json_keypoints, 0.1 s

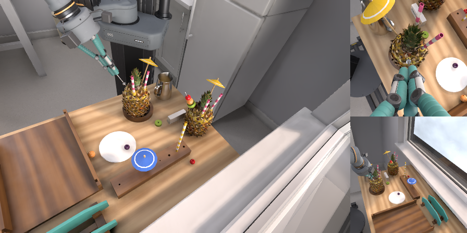R 400 85 214, -9 49 -87, 52 77 38, 2. Base. Camera 901 320 638, -64 2 -77, -15 98 15
{"arm": {"points": [410.7, 26.5, 318.2, 394.6, 76.5, 209.8, 406.0, 93.4, 218.1]}, "base": [0.0, 0.0, 0.000]}

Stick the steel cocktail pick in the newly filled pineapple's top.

{"arm": {"points": [410.8, 26.8, 317.1, 395.4, 77.6, 209.0, 405.7, 92.9, 216.6]}, "base": [0.2, -0.1, 0.000]}
